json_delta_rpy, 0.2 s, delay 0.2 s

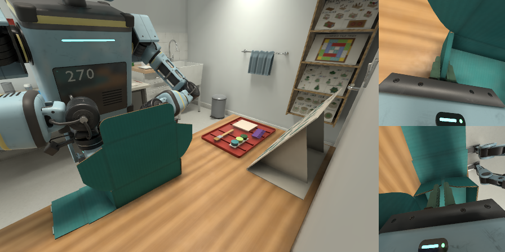R 400 -140 69, 0 0 -100, -100 7 0, 12. L 448 88 32, 58 -6 -81, -10 -100 1, 9. Base. Camera 854 -231 442, -63 63 -45, 71 71 1

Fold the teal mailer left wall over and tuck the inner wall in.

{"right": {"grip": 0.13}, "left": {"grip": 0.00}}
